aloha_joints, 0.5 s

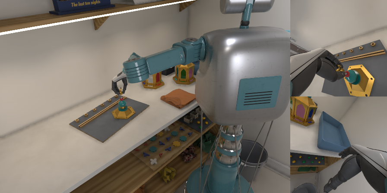R joints 10 26 -5 139 18 -101 23, 399 -253 142, 0 0 -100, 100 0 0, 96, tips 15 -12 123, 21 106 124, 4 106 125. L joints 99 124 -108 129 42 -81 95, 210 602 158, 0 -1 -100, -14 -99 1, 10, tips 15 -33 124, 21 -58 125, 4 -59 125. Torso joints 350. Base. Camera -878 512 733, 87 -4 -50, -8 -100 -6
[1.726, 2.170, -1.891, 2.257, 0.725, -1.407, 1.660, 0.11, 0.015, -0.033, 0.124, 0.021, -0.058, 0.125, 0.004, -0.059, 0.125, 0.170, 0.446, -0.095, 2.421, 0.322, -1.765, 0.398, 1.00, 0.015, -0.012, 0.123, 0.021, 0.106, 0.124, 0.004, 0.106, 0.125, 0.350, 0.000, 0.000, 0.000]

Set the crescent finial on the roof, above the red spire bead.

[1.722, 2.164, -1.922, 2.247, 0.704, -1.385, 1.684, 0.00, 0.016, -0.041, 0.122, 0.021, -0.054, 0.124, 0.004, -0.056, 0.123, 0.170, 0.446, -0.096, 2.421, 0.321, -1.765, 0.398, 1.00, 0.015, -0.012, 0.123, 0.021, 0.106, 0.124, 0.004, 0.106, 0.125, 0.350, 0.000, 0.000, 0.000]
